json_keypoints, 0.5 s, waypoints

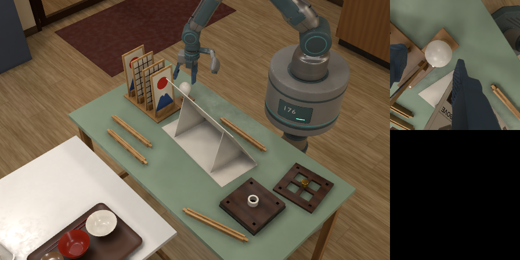R 188 -476 133, 0 0 -100, -17 99 0, 71. Base. Camera 1639 244 1467, -63 -31 -71, -43 90 -1
{"arm": {"points": [188.0, -476.0, 252.7, 195.9, -520.7, 132.6, 180.8, -431.0, 132.7]}, "base": [0.0, 0.0, 0.000]}

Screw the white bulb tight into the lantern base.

{"arm": {"points": [188.7, -476.1, 221.1, 196.8, -520.9, 101.1, 181.2, -431.2, 101.1]}, "base": [0.1, 0.1, 0.000]}
